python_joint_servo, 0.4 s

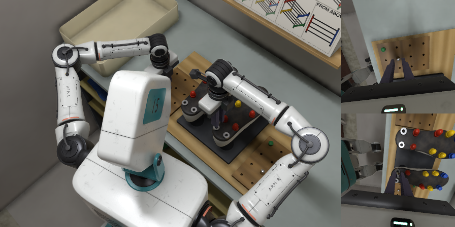R joints 117 21 -93 99 116 -93 2, 394 -43 212, 0 0 -100, 97 -24 0, 16. L joints 106 44 -108 94 101 -82 -56, 492 237 76, 0 0 -100, 97 -24 0, 25. Torso joints 292. Base. Camera -190 -328 1344, 40 33 -85, 52 -85 -8
right.servo_j([2.037, 0.362, -1.624, 1.732, 2.018, -1.615, 0.038])
right.gripper.move(0.016)
left.servo_j([1.843, 0.769, -1.894, 1.648, 1.757, -1.431, -0.978])
left.gripper.move(0.025)
torso.move(0.292)
base.move(0.000, 0.000, 0.000)

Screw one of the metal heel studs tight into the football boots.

right.servo_j([2.029, 0.358, -1.651, 1.754, 2.007, -1.574, 0.050])
right.gripper.move(0.000)
left.servo_j([1.823, 0.771, -1.899, 1.654, 1.740, -1.410, -0.972])
